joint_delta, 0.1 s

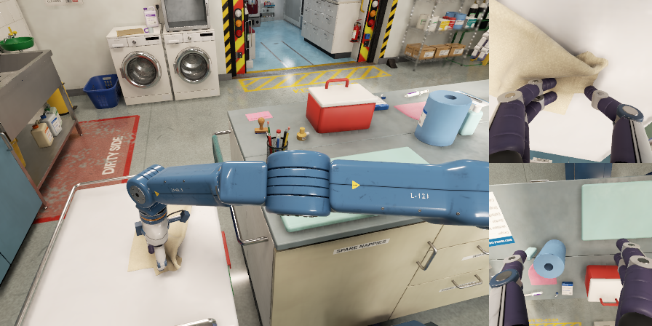R joints 162 0 76 0 -85 -90, 546 -225 423, 0 0 -100, 0 100 0, 126, tips 0 -75 146, 12 74 147, -12 74 147. L joints 135 77 42 -52 -62 -35, 342 820 63, 0 14 -99, -97 -23 -4, 40, tips 0 29 146, 12 -28 146, -12 -27 146. Torso joints 783. Camera -136 678 676, 79 -15 -59, -21 -98 -3

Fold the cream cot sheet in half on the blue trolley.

R500499500500500500500 L480503506515527500499t500500500i500500500m500500500
